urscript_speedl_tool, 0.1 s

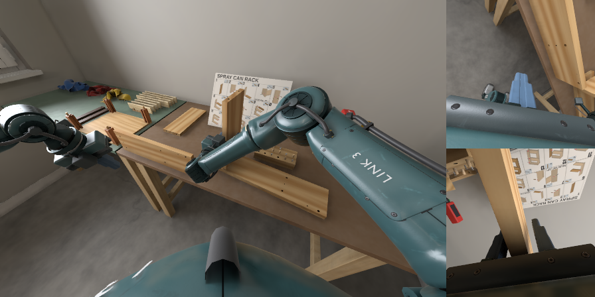R 34 342 461, 51 1 86, -86 0 51, 40. L -342 353 314, 18 93 32, 87 -30 39, 0. Base. Head 0 42. Camera 514, 0 67 74, 100 0 0

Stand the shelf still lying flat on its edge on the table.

speedl(in_tool([-0.002, -0.001, -0.010, 0.00, 0.00, 0.00]), a=5) # right
rq_move(163) # right
speedl(in_tool([0.000, 0.000, 0.000, 0.00, 0.00, 0.00]), a=5) # left
rq_move(255) # left
set_base([0.000, 0.000, 0.00])
set_head([0.00, 0.00])
